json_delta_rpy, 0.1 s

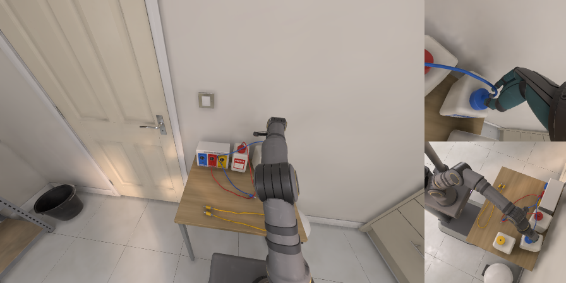R 646 -56 206, -2 -8 -100, 97 -26 0, 11, tips 13 23 104, 13 56 105, 6 37 60. Base. Camera 25 170 699, 78 10 -62, 13 -99 0

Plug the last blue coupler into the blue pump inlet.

{"arm": {"position": {"x": 0.0, "y": 0.0, "z": 4.1}, "grip": 0.18, "middle": {"middle_x": 0.0, "middle_y": 0.0, "middle_z": 1.0}}}
